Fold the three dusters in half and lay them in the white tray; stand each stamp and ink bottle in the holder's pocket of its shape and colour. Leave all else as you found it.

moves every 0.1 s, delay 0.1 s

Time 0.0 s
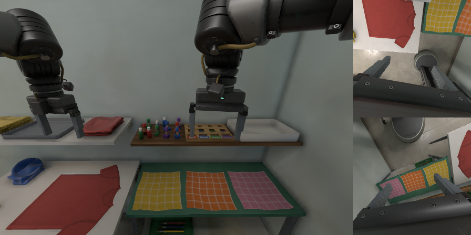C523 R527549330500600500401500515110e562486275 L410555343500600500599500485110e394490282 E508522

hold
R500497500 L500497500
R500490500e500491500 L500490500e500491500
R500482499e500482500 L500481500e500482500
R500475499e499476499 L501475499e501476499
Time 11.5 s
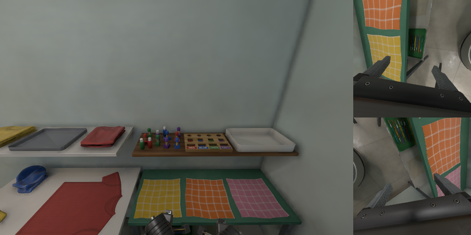C523 R545675330508588546515453587110e585652246 L491675339507588547485547413110e428652270 E508522

hold
B500500498
B500500491
B500500481
R501500500 L501500500 B500500470
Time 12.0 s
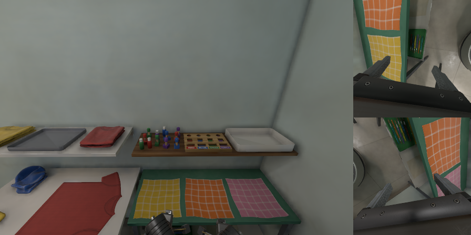C523 R545675330508588546515453587110e585652246 L491675339507588547485547413110e429652270 E508522

L502500500499500500500 B500500461
B500500452
R501500499 B500500444
B500500438
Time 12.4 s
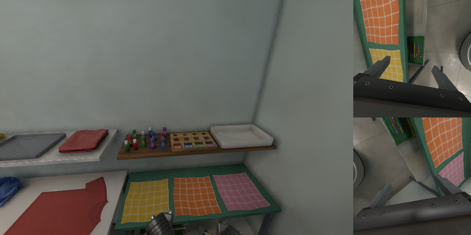C523 R546675330508588546515453587110e585652246 L492675340508588546486547413110e430653269 E509522

B500500432
B500500426
B500500423
L501499500 B500500420
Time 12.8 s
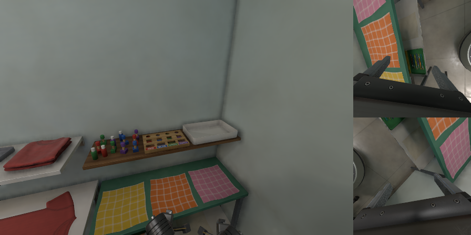C523 R546675330508588546515453587110e585652245 L492675340508588546486547413110e430652269 E508522

B500500419
B500500420
B500500420
L500500499 B500500424
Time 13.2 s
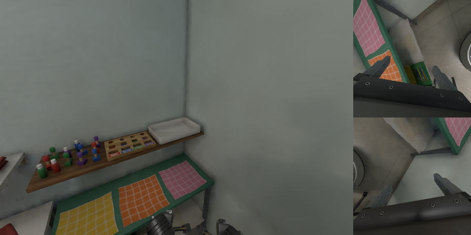C523 R546675330508588546515453587110e585652245 L492675340508588546485547413110e430652269 E508522

B500500427
B500500433
L499500500 B500500440
B500500446
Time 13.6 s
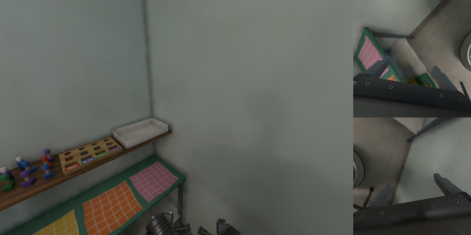C523 R546675330508588546515453587110e585652245 L492675339507589546485547413110e429652269 E508522

B500500454
B500500463
L499500500 B500500473
B500500482
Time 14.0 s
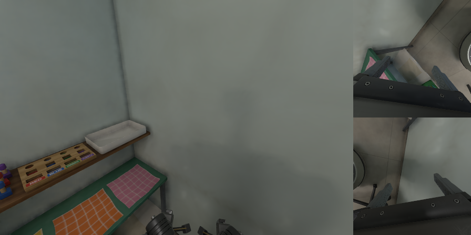C523 R546675330508588546515453587110e585652245 L492675340507588546485547413110e429652269 E508522

R498499501 L498500500
B508500499
R499500500 B521500501
B536500500
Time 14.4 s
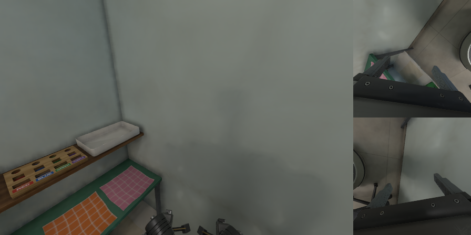C522 R545675331508588547515453587110e585652247 L491675340507588546486547413110e429653270 E508522

B548500500
B554500500
B556500500
B549500500
